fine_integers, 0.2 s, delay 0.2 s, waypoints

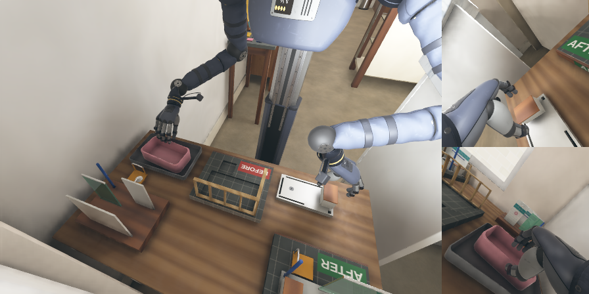R 359 -335 899, 41 10 -90, 88 22 43, 39, tips 15 20 124, 21 73 126, 4 73 125, -12 74 122, -27 76 109. L 302 293 915, -14 -2 -99, 11 -99 0, 74, tips 15 -2 125, 24 -91 125, 6 -91 125, -10 -40 66, -22 -39 59. Base. Camera 784 135 1487, -60 -33 -73, -47 88 -1
35891,-33459,89921,17410,22277,4984,3861,1543,1971,12433,2140,7342,12560,432,7323,12527,-1214,7405,12152,-2729,7584,10912,30191,29302,91548,31209,1767,-2226,7382,1508,-242,12461,2365,-9112,12539,587,-9134,12531,-1010,-4032,6623,-2159,-3908,5915,0,0,0

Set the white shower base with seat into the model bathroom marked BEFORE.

35926,-33443,89981,17413,22308,4978,3808,1558,1943,12425,2137,7347,12558,435,7329,12523,-1211,7411,12148,-2712,7550,10888,30413,29331,89515,31189,1678,-2226,6498,1507,-642,12461,2365,-8612,12539,587,-8634,12531,-1023,-3974,6598,-2133,-3909,5898,-15,0,-5
